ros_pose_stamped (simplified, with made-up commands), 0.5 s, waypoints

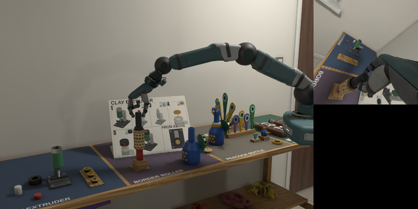R 787 223 1047, 0 0 -100, 96 27 0, 16, tips 14 25 124, 16 68 125, 7 45 65. Base. Camera 431 1407 1328, 22 -96 -19, -98 -22 -2
pose: {position: {x: 0.7865, y: 0.2231, z: 1.0465}, orientation: {x: 0.603, y: 0.798, z: 0.001, w: 0.000}}
gripper: {position: 0.0163}
thumb: {thumb_x: 0.0141, thumb_y: 0.0252, thumb_z: 0.1241}
index: {index_x: 0.0159, index_y: 0.0684, index_z: 0.1251}
middle: {middle_x: 0.0067, middle_y: 0.0446, middle_z: 0.0654}
base: {forward: 0.0000, left: 0.0000, turn_left: 0.000}

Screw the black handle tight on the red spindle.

pose: {position: {x: 0.7865, y: 0.2232, z: 1.0467}, orientation: {x: 0.602, y: 0.798, z: 0.002, w: -0.001}}
gripper: {position: 0.0000}
thumb: {thumb_x: 0.0043, thumb_y: 0.0399, thumb_z: 0.1233}
index: {index_x: 0.0271, index_y: 0.0543, index_z: 0.1233}
middle: {middle_x: 0.0066, middle_y: 0.0446, middle_z: 0.0685}
